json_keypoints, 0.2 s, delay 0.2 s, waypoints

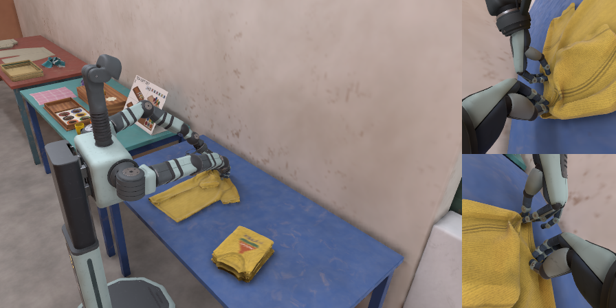R 651 81 12, 0 11 -99, 73 68 8, 4, tips 13 34 102, 17 50 104, 3 52 104, -11 50 103. L 637 164 35, 13 7 -99, -61 79 -3, 0, tips 12 -35 104, 19 -42 106, 3 -40 105, -11 -77 102. Base. Camera -253 -1327 1151, 48 71 -51, 83 -55 2
{"right": {"points": [650.2, 67.4, 131.6, 641.9, 72.4, 11.4, 659.6, 88.8, 13.3], "thumb": [13.4, 34.0, 101.7], "index": [17.3, 49.5, 103.9], "middle": [3.1, 52.1, 104.2], "ring": [-10.5, 50.3, 102.5]}, "left": {"points": [621.0, 156.0, 153.8, 630.8, 172.4, 34.9, 643.0, 156.5, 35.4], "thumb": [12.4, -35.2, 104.1], "index": [18.8, -42.4, 105.6], "middle": [2.6, -39.8, 105.5], "ring": [-10.8, -77.1, 102.2]}, "base": [0.0, 0.0, 0.000]}

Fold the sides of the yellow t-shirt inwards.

{"right": {"points": [648.7, 66.3, 132.1, 639.9, 70.4, 11.7, 661.2, 90.0, 14.3], "thumb": [13.4, 30.0, 103.7], "index": [17.3, 50.3, 104.5], "middle": [3.1, 51.3, 104.8], "ring": [-10.5, 47.0, 102.5]}, "left": {"points": [621.6, 156.4, 154.3, 630.5, 172.5, 35.3, 642.8, 156.7, 35.8], "thumb": [19.2, -73.3, 77.6], "index": [14.5, -22.0, 94.2], "middle": [5.3, -26.8, 97.2], "ring": [-10.8, -76.7, 102.3]}, "base": [0.2, 0.1, 0.000]}
